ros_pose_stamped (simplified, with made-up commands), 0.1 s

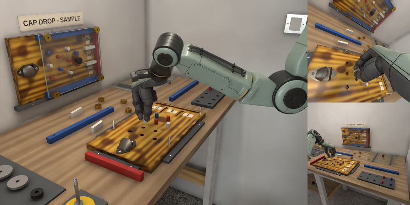R 360 463 89, -2 -4 -100, 98 18 -2, 3, tips 19 44 149, 31 65 150, 8 68 150, -14 51 68. Base. Camera -375 684 455, 87 -30 -39, -32 -95 0
pose: {position: {x: 0.3603, y: 0.4627, z: 0.0890}, orientation: {x: 0.641, y: 0.767, z: -0.021, w: 0.007}}
gripper: {position: 0.0026}
thumb: {thumb_x: 0.0192, thumb_y: 0.0443, thumb_z: 0.1486}
index: {index_x: 0.0309, index_y: 0.0645, index_z: 0.1502}
middle: {middle_x: 0.0085, middle_y: 0.0675, middle_z: 0.1499}
ring: {ring_x: -0.0137, ring_y: 0.0509, ring_z: 0.0679}
base: {forward: 0.0000, left: 0.0000, turn_left: 0.000}

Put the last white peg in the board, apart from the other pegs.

pose: {position: {x: 0.3531, y: 0.4761, z: 0.0649}, orientation: {x: 0.640, y: 0.768, z: -0.019, w: 0.003}}
gripper: {position: 0.0000}
thumb: {thumb_x: 0.0202, thumb_y: 0.0552, thumb_z: 0.1454}
index: {index_x: 0.0301, index_y: 0.0590, index_z: 0.1484}
middle: {middle_x: 0.0080, middle_y: 0.0613, middle_z: 0.1472}
base: {forward: 0.0001, left: 0.0000, turn_left: 0.000}
